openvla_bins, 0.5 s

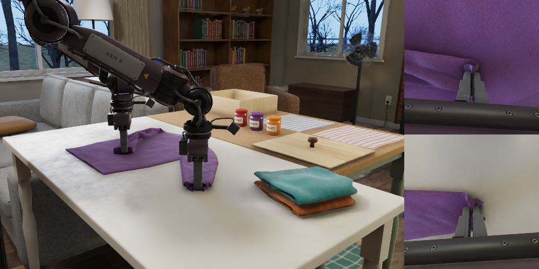R -10 121 920, 0 97 25, 0 25 -97, 4. L -247 43 1176, 0 97 25, 14 25 -96, 3. Base. Camera 367, 0 -97 -26

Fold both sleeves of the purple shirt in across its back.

128 128 128 128 128 128 10 128 128 127 128 128 128 80 128 128 128
